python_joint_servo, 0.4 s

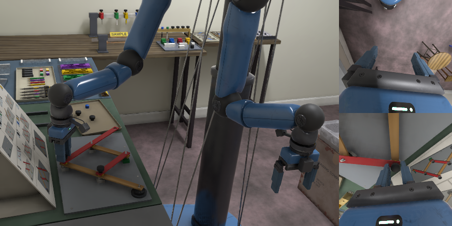R joints -18 25 67 0 -91 66, 557 -58 866, 0 0 -100, 74 68 0, 30. L joints 90 -10 123 0 -113 -20, 80 498 938, 0 0 -100, -94 34 0, 94. Torso joints 770. Base. Camera 925 1015 1604, -53 -72 -45, -82 56 7
right.servo_j([-0.320, 0.428, 1.163, -0.002, -1.592, 1.147])
right.gripper.move(0.030)
left.servo_j([1.570, -0.168, 2.142, 0.000, -1.974, -0.351])
left.gripper.move(0.094)
torso.move(0.770)
base.move(0.000, 0.000, 0.000)

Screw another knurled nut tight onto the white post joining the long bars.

right.servo_j([-0.319, 0.430, 1.161, -0.001, -1.594, 1.827])
right.gripper.move(0.013)
